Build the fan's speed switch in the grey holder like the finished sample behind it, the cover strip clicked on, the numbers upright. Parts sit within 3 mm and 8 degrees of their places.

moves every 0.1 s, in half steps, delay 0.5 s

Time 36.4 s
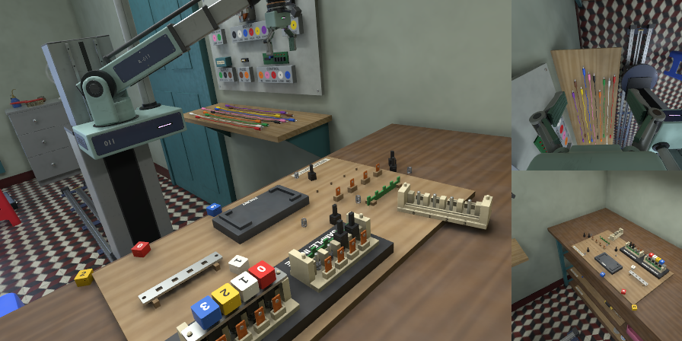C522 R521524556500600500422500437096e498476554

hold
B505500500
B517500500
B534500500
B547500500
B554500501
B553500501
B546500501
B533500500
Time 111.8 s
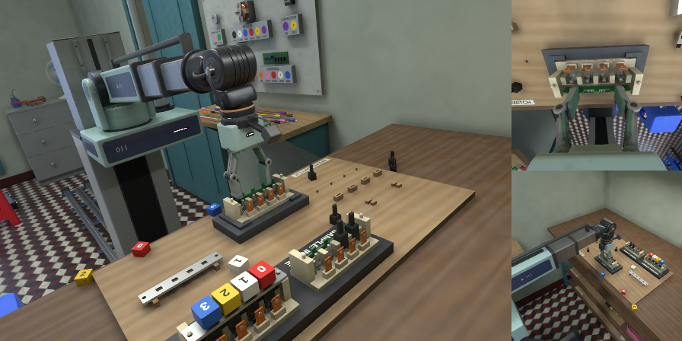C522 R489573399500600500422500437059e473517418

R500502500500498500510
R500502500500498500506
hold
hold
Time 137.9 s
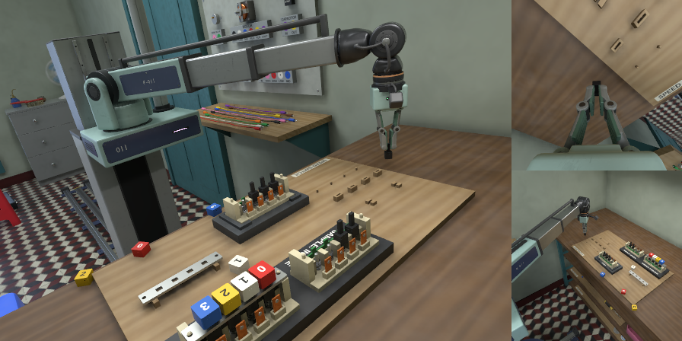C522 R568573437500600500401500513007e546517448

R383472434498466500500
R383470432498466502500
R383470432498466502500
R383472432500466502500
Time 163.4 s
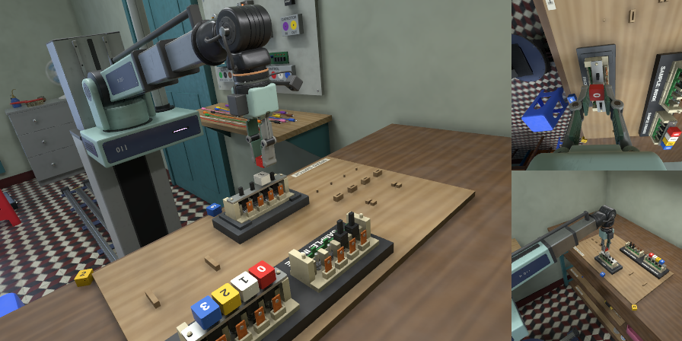C522 R498559401500600500559500420023e481506419

R500502500
R500506500
R500510500
R500512500
R500512500
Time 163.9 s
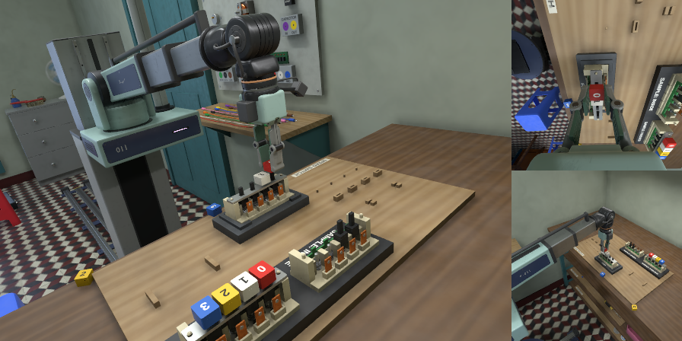C522 R500562401500600500563501422023e483508419

R500512500
R500514500
R500516500
R500518500
R500518500
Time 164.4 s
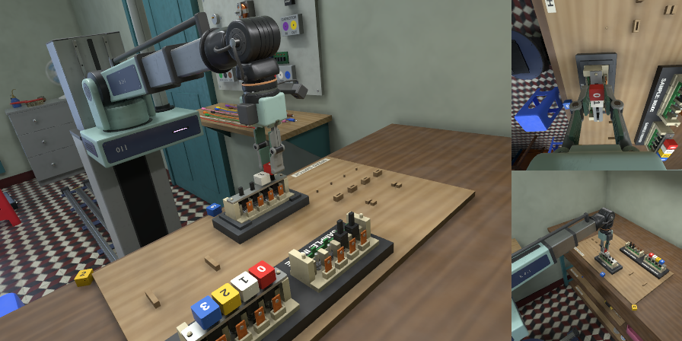C522 R500563401500600500563501422023e483509419

R500520500
R500522500
R500520500
hold
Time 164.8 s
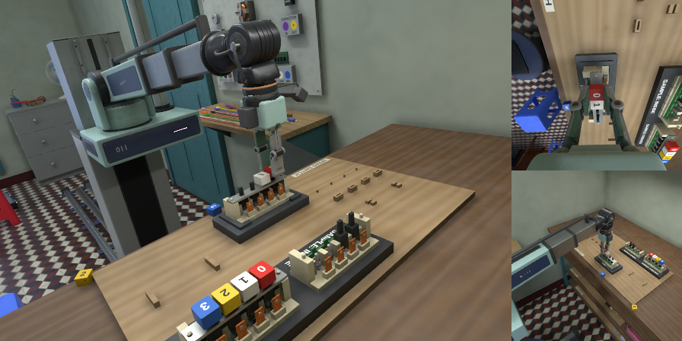C522 R500564401500600500563500422023e483511419

R500518498500500500500
hold
hold
hold
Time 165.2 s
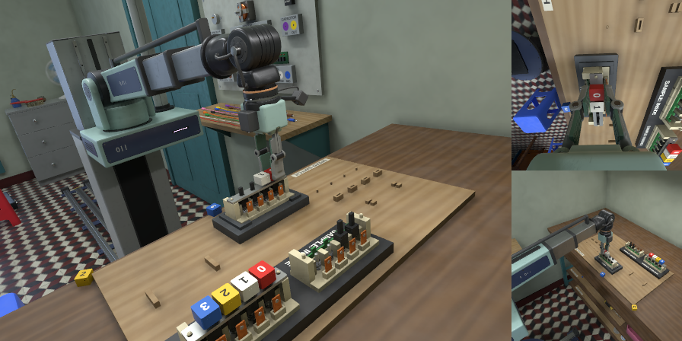C522 R500566401500600500563500422023e483512419

R502510500
R502504500500500500510
R500504500500500500509
R500504500
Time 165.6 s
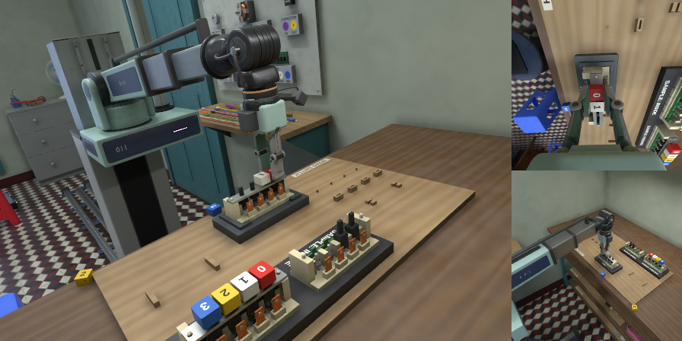C522 R500566401500600500563500422023e483512419

hold
R500496500
R500478500
R496460500500506500508
R476452502500528500500
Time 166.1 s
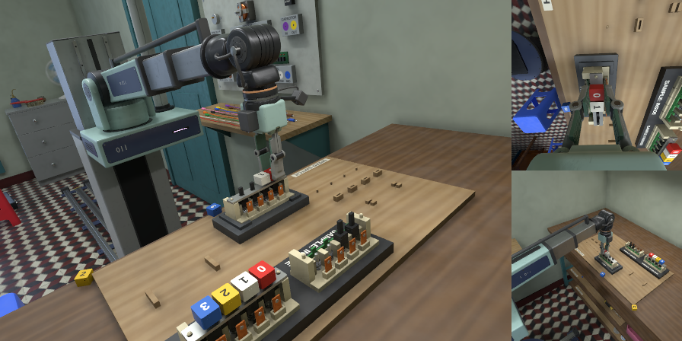C522 R500566401500600500563500422025e483511419

R450458503500554500500
R428480507500574500500
R420498506500582500500
R418514508500586500500
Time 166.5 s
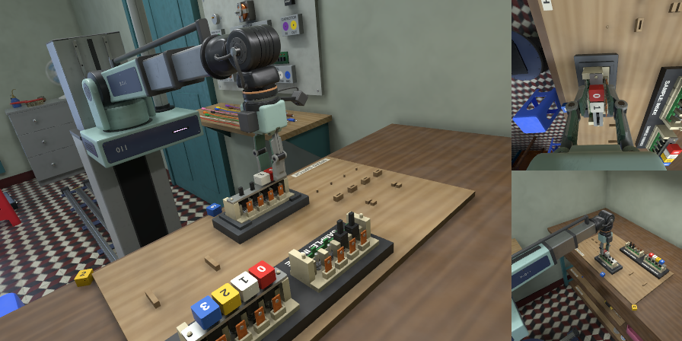C522 R500565401500600500563500422032e483509419

R420522506500586500500
R422528506500586500500
R426532506500586502500
R430542507500586502500
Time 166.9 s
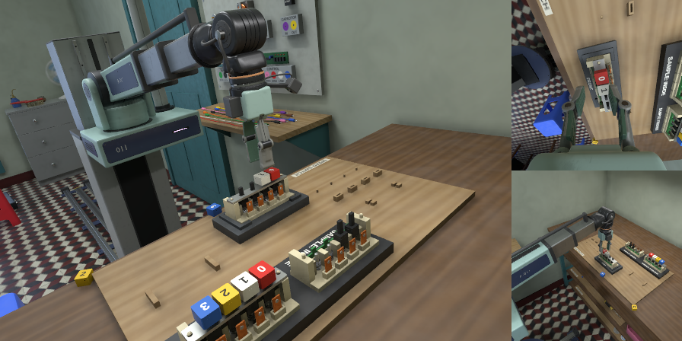C522 R494559402500600500542500409040e477505420

R436554505500586500500
R452562505500578500500
R468562503500564500500
R484544502500540500500
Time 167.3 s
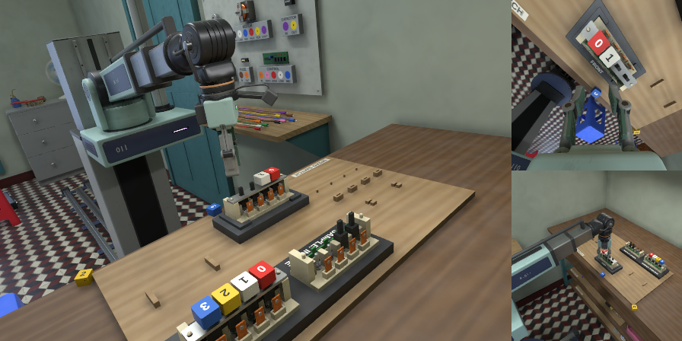C522 R478562403501600500487500401040e461509423

R494522500500520500500
hold
hold
hold
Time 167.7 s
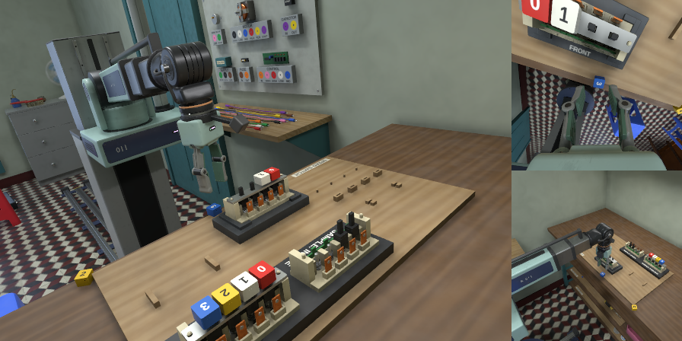C522 R469570404500600500446500416040e454515424

R500512500
R502526500
R502540500
R502544500
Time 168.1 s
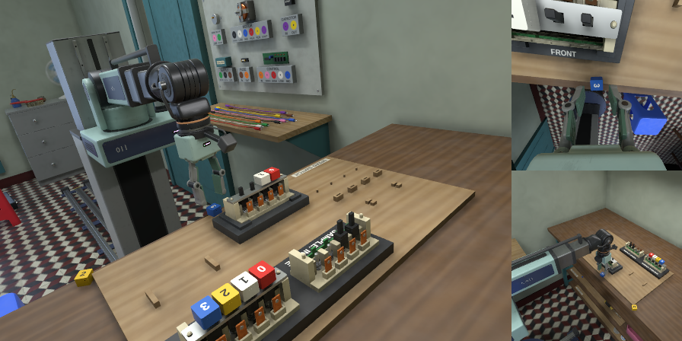C522 R467575404500600500432500427040e452520425

R500534500
hold
hold
R500500500500500500473
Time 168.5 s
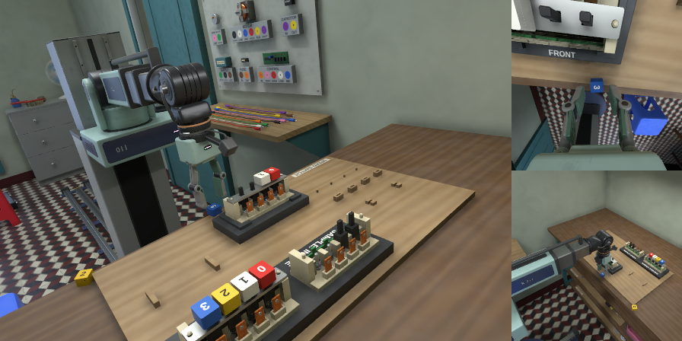C522 R467579404500600500432500426040e453522425

R500500500
hold
hold
hold
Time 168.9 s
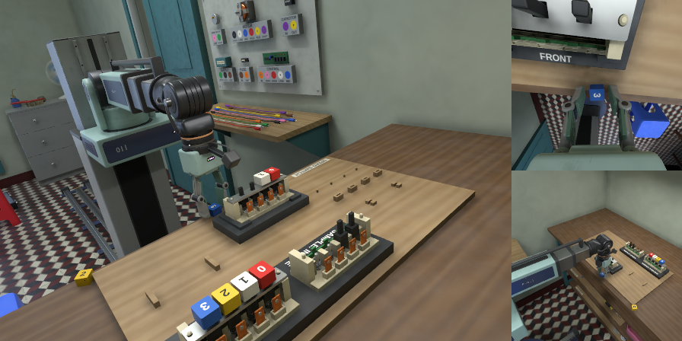C522 R467583404500600500432500426040e453526425

hold
hold
hold
R504472496500474500500
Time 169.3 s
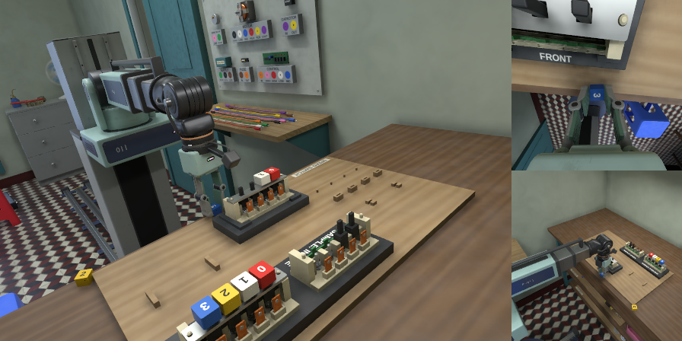C522 R467583404500600500432500426023e453526425

R510444490500448500500
R520426482500426500500
R528426477500418500500
R535432471500414500500
R539438469500414500500
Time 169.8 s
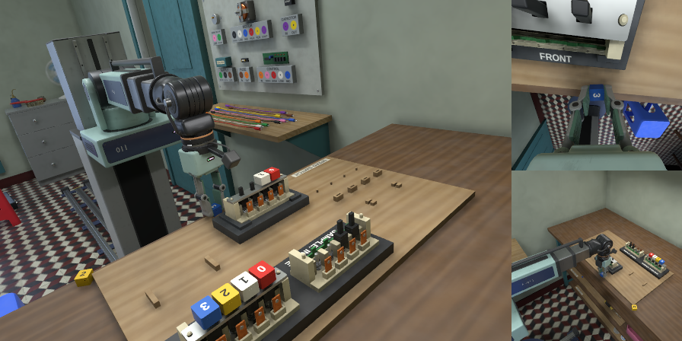C522 R467583404500600500433500426023e453526425

R541440467500414500500
R545444465500414500500
R547450459500412500500
R551462457500414500500
